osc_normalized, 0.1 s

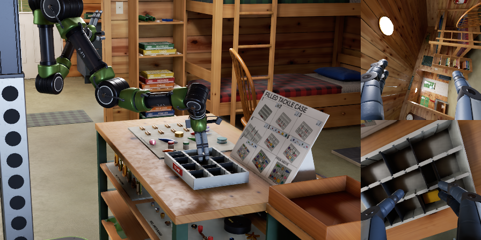R 505 -592 83, 14 -5 -99, -29 -96 1, 69, tips 0 -43 146, 12 43 147, -12 43 147. L 411 585 433, 64 71 29, 19 22 -96, 126, tips 0 75 145, 12 -74 147, -12 -74 147. Base. Camera -250 -2331 718, 35 90 -26, 93 -36 1

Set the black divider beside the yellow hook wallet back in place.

[-0.038, 0.011, 0.007, -0.212, -0.009, 0.267, 0.25, 0.000, 0.022, 0.000, 0.000, -0.022, 0.000, 0.000, -0.022, 0.000, -0.003, 0.003, 0.000, 0.000, 0.000, 0.000, -1.00, 0.000, 0.000, 0.000, 0.000, 0.000, 0.000, 0.000, 0.000, 0.000, 0.000, 0.000, 0.000]
